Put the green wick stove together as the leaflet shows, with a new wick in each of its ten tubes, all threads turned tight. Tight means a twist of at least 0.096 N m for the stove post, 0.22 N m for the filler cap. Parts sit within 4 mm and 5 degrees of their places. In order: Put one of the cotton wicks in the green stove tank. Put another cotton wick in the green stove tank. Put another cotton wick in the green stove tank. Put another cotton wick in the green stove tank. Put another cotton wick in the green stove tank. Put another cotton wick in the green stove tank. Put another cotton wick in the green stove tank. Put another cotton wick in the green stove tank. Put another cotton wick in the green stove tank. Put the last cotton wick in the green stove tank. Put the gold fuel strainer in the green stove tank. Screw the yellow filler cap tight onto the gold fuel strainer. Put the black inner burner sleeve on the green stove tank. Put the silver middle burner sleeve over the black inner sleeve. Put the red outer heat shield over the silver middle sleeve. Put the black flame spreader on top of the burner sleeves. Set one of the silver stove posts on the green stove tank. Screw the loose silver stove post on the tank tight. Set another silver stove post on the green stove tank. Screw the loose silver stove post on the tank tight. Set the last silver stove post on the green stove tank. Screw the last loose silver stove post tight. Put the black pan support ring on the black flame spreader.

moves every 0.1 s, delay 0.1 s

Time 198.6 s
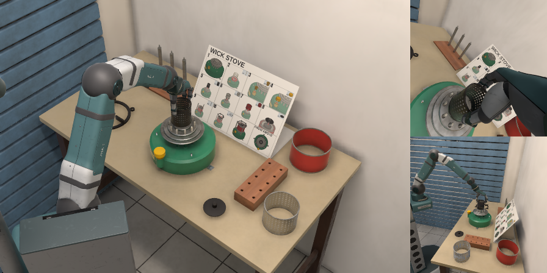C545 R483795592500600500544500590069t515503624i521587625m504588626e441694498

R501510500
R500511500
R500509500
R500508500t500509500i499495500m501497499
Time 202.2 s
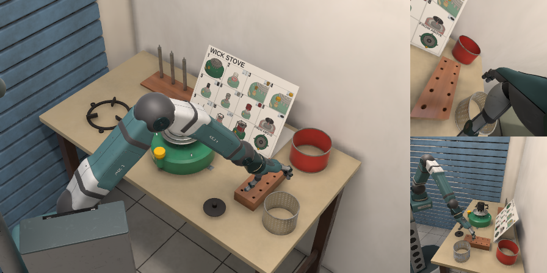C545 R561821516499600500593501536096t515473613i522620615m504622616e476706480

R527511472500506499500
R518507481500504499500
R509503489
hold
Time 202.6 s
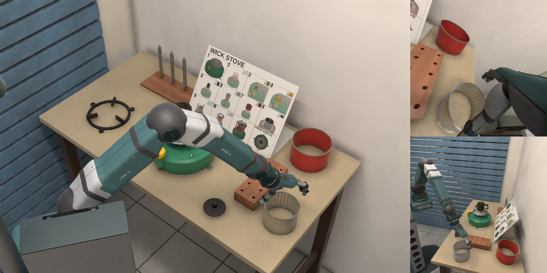C545 R568824509500600500595500532096t515473613i522620615m504622616e482710477

hold
hold
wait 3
R500507500
R500514500
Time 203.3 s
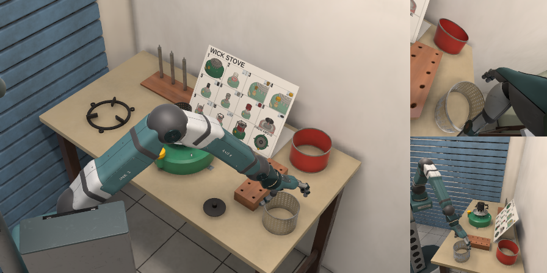C545 R568824509500600500595500532096t515473613i522620615m504622616e482710477

R499519500
R499519500
R499517500
R500512500
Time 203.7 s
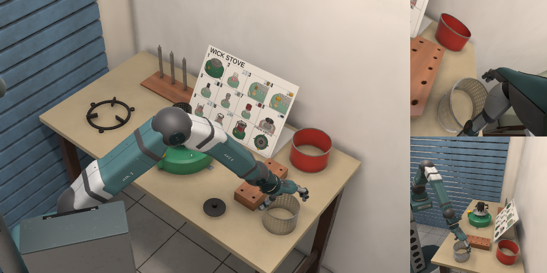C545 R568832509500600500595500532096t515473613i522620615m504622616e485714478

R500507500
R500502500
hold
Rt500500501i500495504m500495504
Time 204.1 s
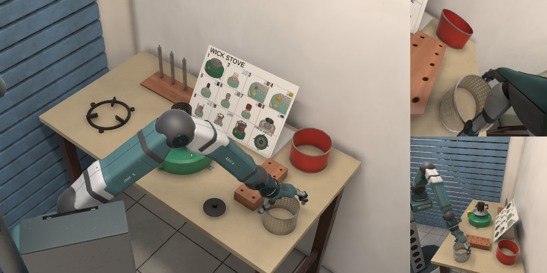C545 R568834509500600500595500532096t515473613i522620615m504622616e486715478

hold
Rt500501501i500495504m500495504
Rt500502501i500493504m500494504
Rt500503502i500493504m500494503
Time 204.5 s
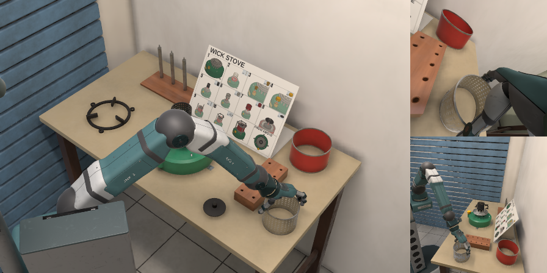C545 R568834509500600500595500532096t515474615i521615619m504616621e486715478

Rt500504503i500498501m500494503
Rt500505503m500494503
Rt500501500m500495503
Rt500499499m500495502
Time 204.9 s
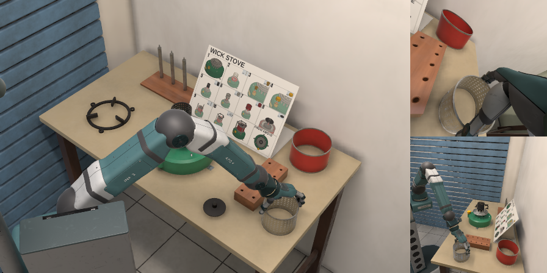C545 R568834509500600500595500532096t515477617i522613620m504609625e486715478

Rt500503501i500496502m500499500
Rt500509504i499493503m500498500
Rt500514505i499491503m500497500
R500500500i499491503m500495500
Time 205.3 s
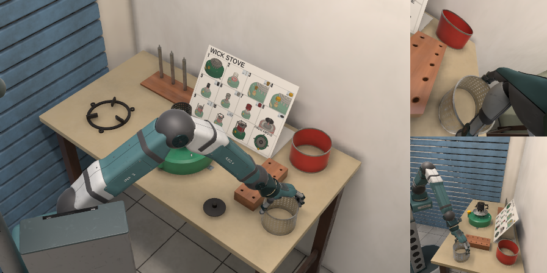C545 R568834509500600500595500532096t515480619i521612621m504609624e486715478

R500498500
R500493500t499509503i500490503m500494501
R500483500t498508502m500493501
R499472501t498507502
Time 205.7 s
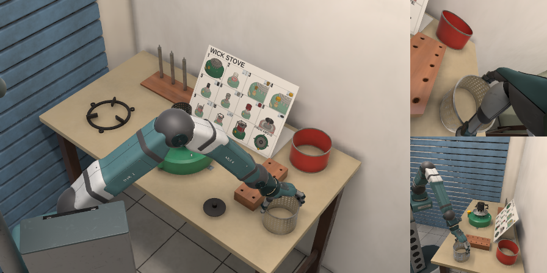C545 R568831509500600500595500532096t516482620i522612621m504610624e484713478

R495459506500499500500
R489451511500498500500
R481451518500496500500
R475455524500494500500
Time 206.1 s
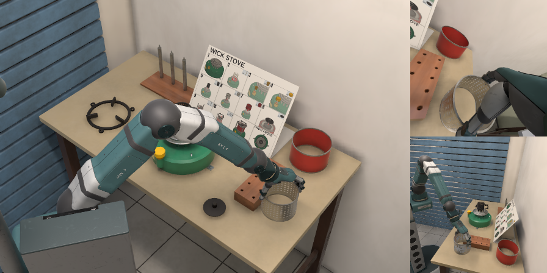C545 R562811514501600500593499536096t516482620i522612621m504610624e474703477

R470462530500493501500
R466467534500492501500
R463472536500490500500
R461476538500490500500
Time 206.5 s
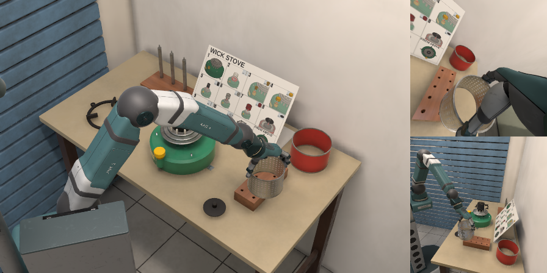C545 R550799526501600500589499545096t516482620i522612621m504610624e462694477

R461480540500490501500
R460482541500489501500t498506502m501492502
R460482541500489500500
R459482541500489500500
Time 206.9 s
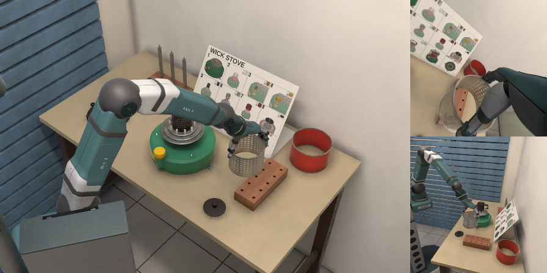C545 R533790543501600500580499560096t515480619i522611621m505609624e452690479

R459482541500489501500
R459482541500489501500
R459482541500489500500
R458482541500489500500
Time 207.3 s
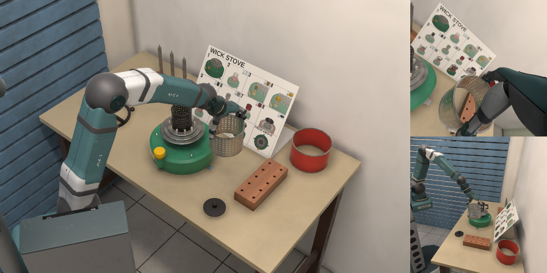C545 R519783557501600500571500570096t515480619i522611621m505609624e445688480

R458482541500489500500
R458482541500489500500
R458482541500489500500
R458482540500489500500
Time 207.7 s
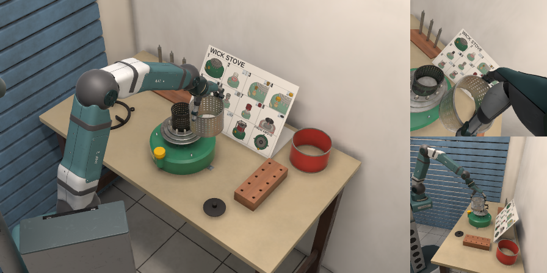C545 R502776573501600500559500581096t515480619i522611621m505609624e440687483

R459483540500490500500
R460486539501490501500
R466497533501492500500
R474508524500494500500
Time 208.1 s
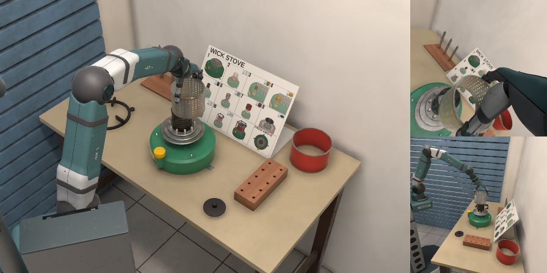C545 R487771588501600500547500588096t515480619i522611621m505609624e437688488

R485516514
R493517506500499500500
R498511501
R499504500
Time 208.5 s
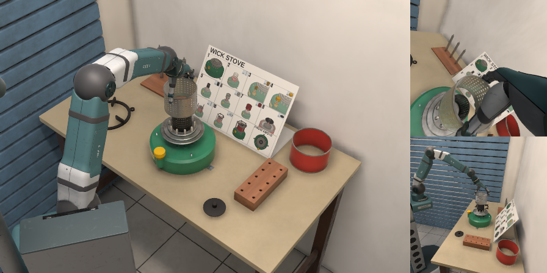C545 R484777592500600500544500590096t515480619i522611621m505609624e438690491

R499500500t499506502i499490504m500493501
R499500500500500500500
hold
hold
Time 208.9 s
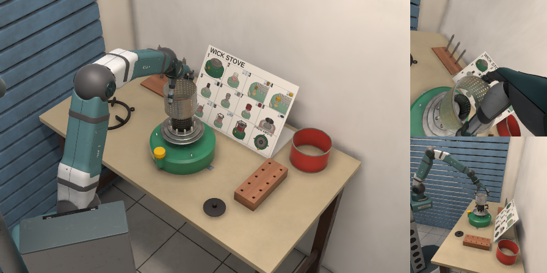C545 R483777592500600500544500590096t515480619i522611621m504609624e438690491

hold
R501503501
R501507502
R501515502
R500522501
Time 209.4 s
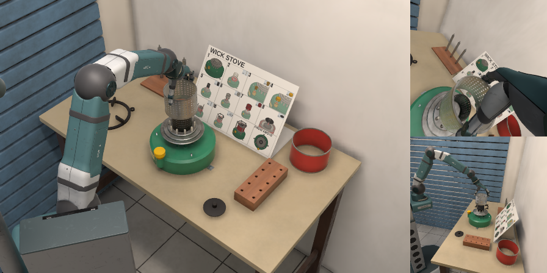C545 R484779592500600500544500590096t515480619i522611621m504609624e439691493

R500527500
R500529500
R500528500
R500527500
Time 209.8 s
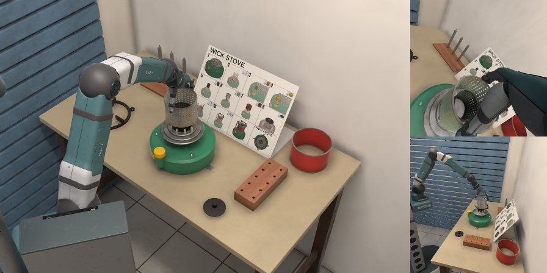C545 R484792592500600500544500590096t515479619i522611621m504609624e441694497

R500520500
R500514499
R500509499
R500508500t498505501i499492502m500495500
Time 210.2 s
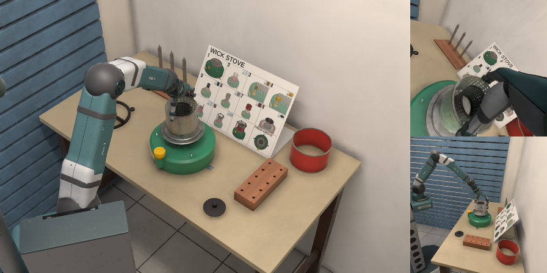C545 R484799592500600500544500590096t515479619i522611621m504609624e442696500

R500505500t500502500i500497501m500498500
Rt500499499i500501499m500501499
Rt500497498i500504498m500503498
Rt500495497i500505497m500505497
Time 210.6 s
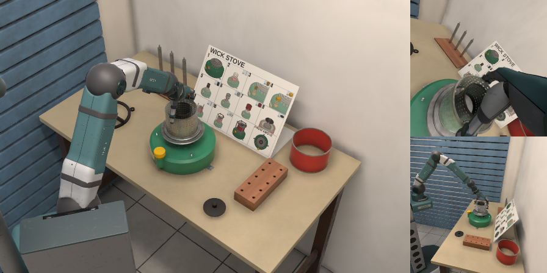C545 R484800592500600500544500590096t515478618i522612621m504610623e443696501

Rt500491494i500510493m500513492
Rt497494496i499507495m500510493
Rt500498498
R500498500m500501499
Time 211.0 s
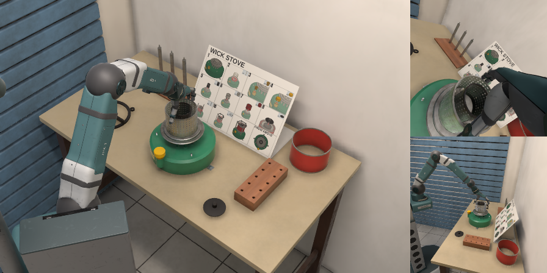C545 R484800592500600500544500590096t514470613i521621615m504621616e442696501

R500491500t502502501
R501482500
R504475499500501500500
R511475498500502500500t500504502i500493504m500494504
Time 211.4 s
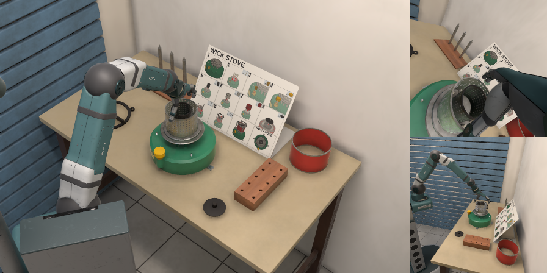C545 R484795592500600500544500590096t515472614i521621614m504621616e441694498

R525485495502505499500t500512507i500487508m500488508
R539498492504507498500i500488508m500488508
R548510489506509496500i500489506m500488505
R552516488507509495500t500505503i500488505m500487503
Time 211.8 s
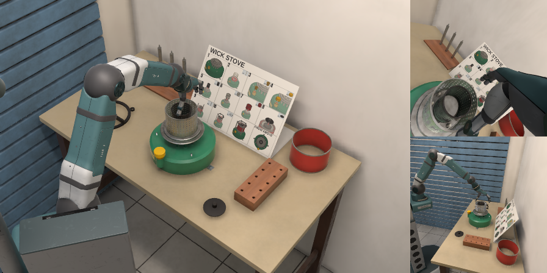C545 R496791590502600504551496586096t515482620i521610622m504610624e445695497

R554519487507509495500t500503502i500488503m500488501
R555519487507509495500t500505502m500487500
R556519487507509495500t500512502i500488500m500488500
R555518487506509494500t500511502i500490499m500488500
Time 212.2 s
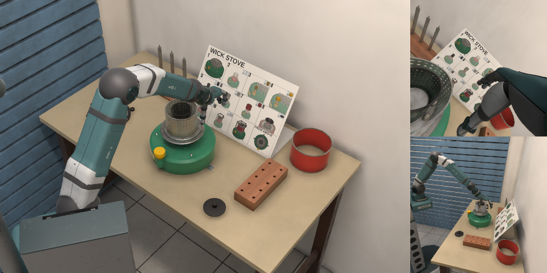C545 R520799585511599513562483576088t515490623i521595626m504592625e455700499

R555518487506508494500t500510501i500490499m500488500
R555518487506508494500t500513500i500489500m500488500
R555519488506508494500t500512500i500487500m500488500
R555519488506508493500t500512500i500488500m500488500
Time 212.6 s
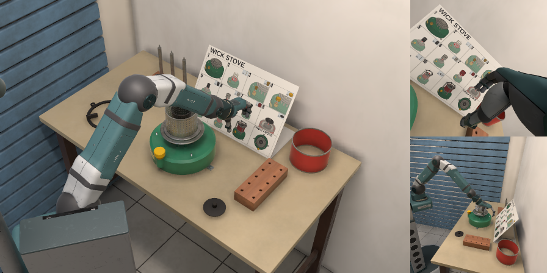C545 R540806581519596519568473568062t515503624i521582625m504580625e466709501

R555519487506507493500t500512500i500488500m500488500
R555518487506507493500t500512500i500490500m500495500
R555519487506507493500t500511500i500495500m500496500
R554519488506507493500t500511500i500497500m500498500
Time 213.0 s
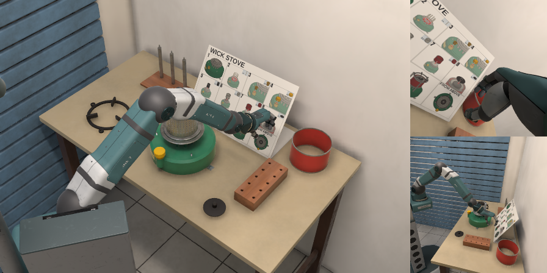C545 R565814576531592524572461557033t515519624i521567625m504568625e478721502

R552518488505506493500t499500500i500498500m500499500
R547516489504505493500t500504499i500495499m500497499
R536512491503504494500t500501500i500499500m500499500
R524508495503503496500t501507499i500497499m500498500
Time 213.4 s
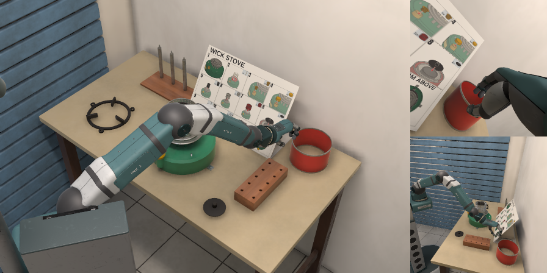C545 R583820572539588527573453550026t515523624i521564625m504565625e487735501

R512504497t500504500i500502500m500501500
Ri500499500m500499500
R501500499t500506499i500497500m500498500
Rt500501500i501500500m500499500
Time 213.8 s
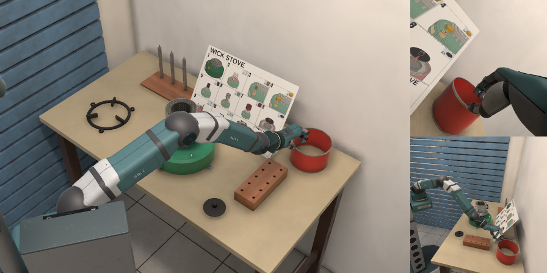C545 R588822571542587528572450548020t515529624i521563625m504564625e488737501

R500500500t500499500i500502500m500501500
hold
hold
hold
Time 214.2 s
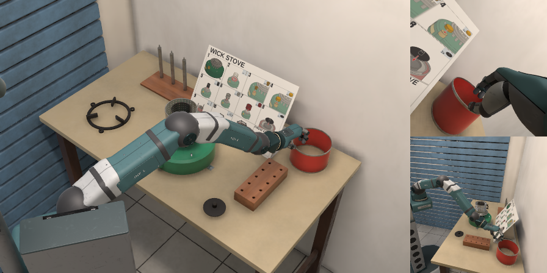C545 R588822571542587528572450548022t515528624i521565625m504565625e488738501

R500507500
R499514500
R499519500
R499518500
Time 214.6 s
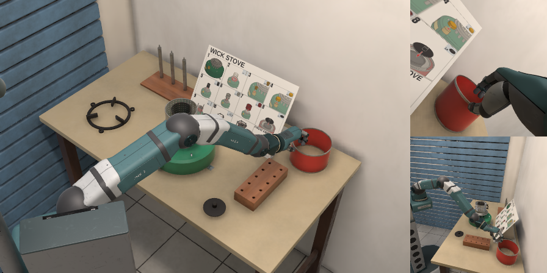C545 R587826571542587528572450548022t515528624i521565625m504565625e489741502

R500516500
R500512500
R500508500
hold
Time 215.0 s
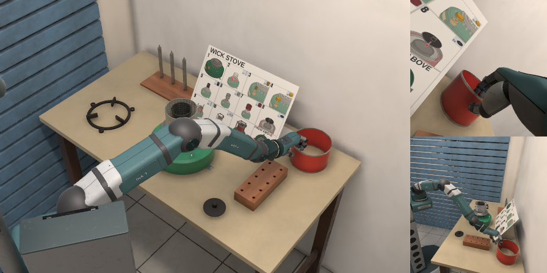C545 R587832571542587528572450548022t515528624i521565625m504565625e490745502

hold
Rt500504500i500497500m500496500
hold
Ri500497500m500496500
Rt500503500i500496500m500495500
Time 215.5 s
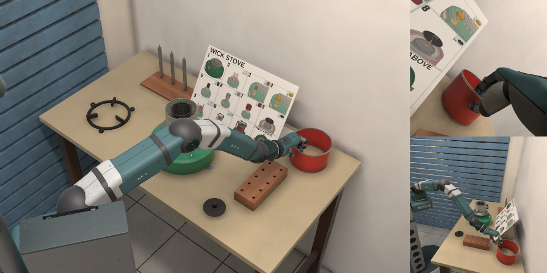C545 R587832571542587528572450548015t515531624i521562625m504561625e490745502

hold
Rt500503500i500496500m500495500
Ri500496500m500495500
Rt499503500i500496500m500495500
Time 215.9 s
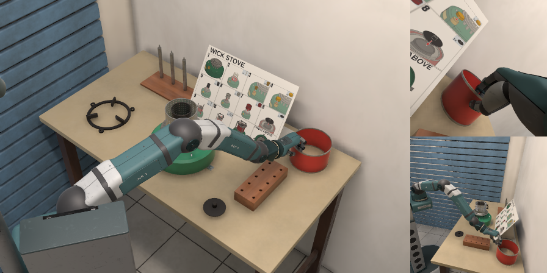C545 R587832571542587528572450548007t516534624i521557625m504556625e490745502

Ri500496500m500495500
Rt500498501i500496501m500500499
Ri500496500
Rt501500500m500499500
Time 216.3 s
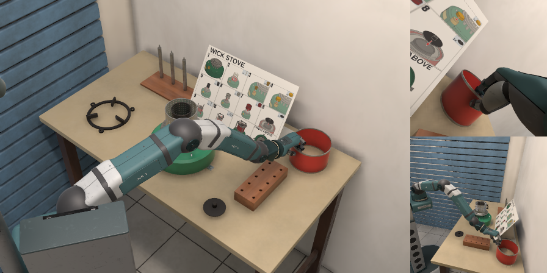C545 R587832571542587528572450548005t515533625i521553626m504555625e490745502

Rt500507498i500497498m500496500
Rt501513496i500494497m500494499
Rt501516495i499492496m500494497
R500497500t501514495i499492496
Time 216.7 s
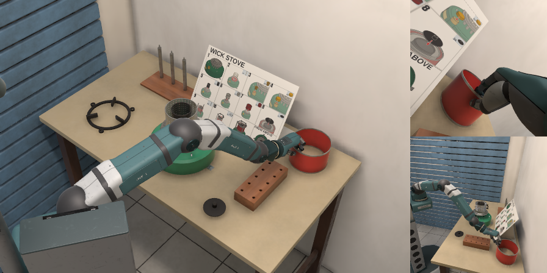C545 R587832571542587528572450548000t515537624i521552625m504552625e490745502

R500493500i499491496m500495497
R500484500
R499475500
R499461500
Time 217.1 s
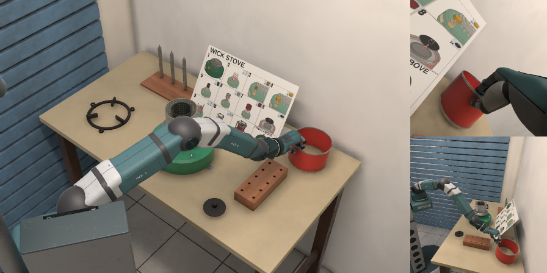C545 R587826571542587528572450548000t515537623i520552624m504551625e489741502

R500450500
R500443500
R499442500
R499442500
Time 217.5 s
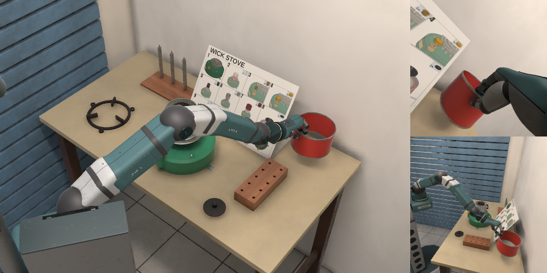C545 R587805571542587528572450548000t515537623i520552624m503551625e484727499

R497442500
R493443500500499500500
R488444500
R480451501500498499500
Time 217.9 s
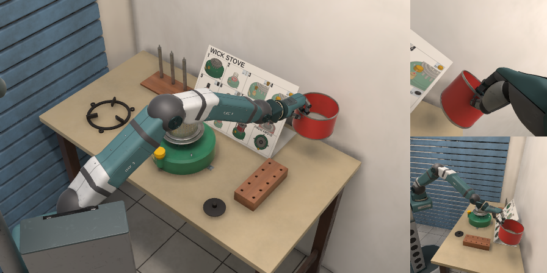C545 R585781571541587528572450548000t515537623i520552624m503551625e477714495

R470461501500497499500
R459476501500496500500
R451488501500496500500
R446496502500495500500
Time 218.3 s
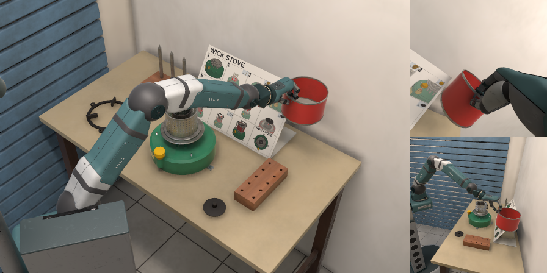C545 R569770572541586530569449552000t515537623i520552624m503551625e466702490

R443498503500494500500
R442499503500494501500
R442499502500493501500
R442499502500493500500m501494497
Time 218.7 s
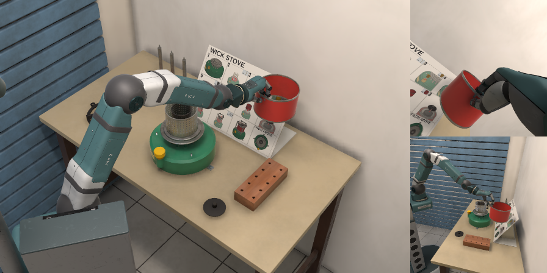C545 R546769572538586533565450557000t515537623i520552624m503551625e453693486

R442498503500492500500
R441498503500492501500
R441499503500492501500
R441499503500491500500
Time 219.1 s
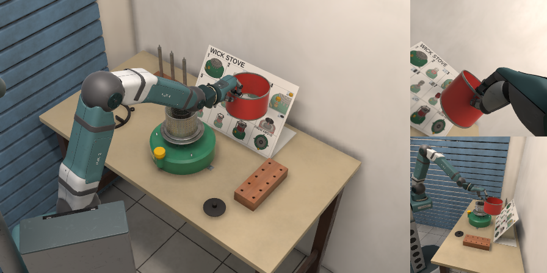C545 R519769573534586538557450565000t515537623i520552624m504551625e442687480

R441499503500491500500
R441498503500491501500
R441498503500490501500
R441499504500490500500
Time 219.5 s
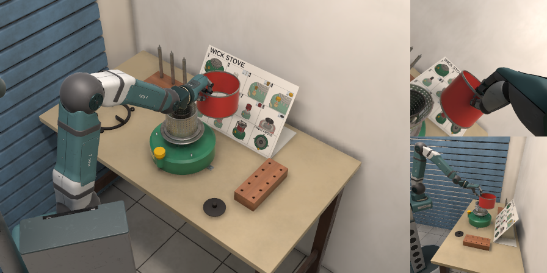C545 R499768574529586541549450571000t515537623i520552624m504551625e432683473

R443500504500489500500
R449503503500490501500
R458508503500492501500
R473513503500495501500
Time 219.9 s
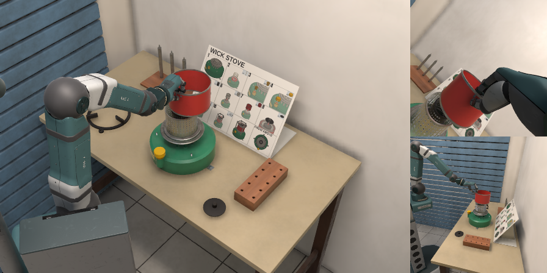C545 R478769575524587544540450577000t515537623i520552624m504551625e427682468

R487514502
R496509501500499500500
hold
R499500501
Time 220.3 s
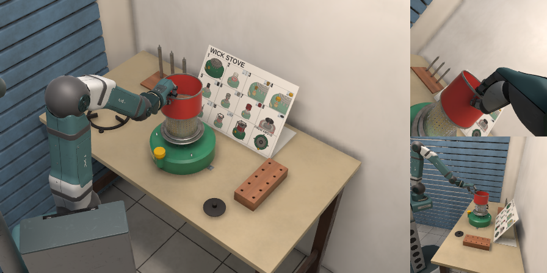C545 R475773575522587544538450578000t515537623i520552624m504551625e427682469

hold
hold
R500500500501500500500
hold
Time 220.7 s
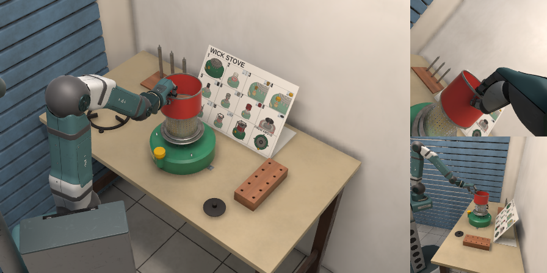C545 R475773575522587545538450578000t515537623i520552624m504551625e427682470

hold
R500499499
hold
hold
